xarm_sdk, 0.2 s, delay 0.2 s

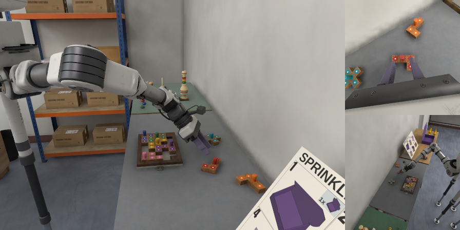R 836 -75 79, 59 -25 -76, -39 -92 1, 38. Base. Camera 593 -801 507, 15 92 -36, 99 -16 -1
arm.set_servo_cartesian([835.8, -75.3, 79.4, 179.6, -40.1, -22.6])
arm.set_gripper_position(290)
base.move(0.0, 0.0, 0.0)

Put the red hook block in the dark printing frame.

arm.set_servo_cartesian([860.7, -84.0, 45.0, 179.6, -40.1, -22.6])
arm.set_gripper_position(256)
base.move(-0.2, 0.1, 0.0)
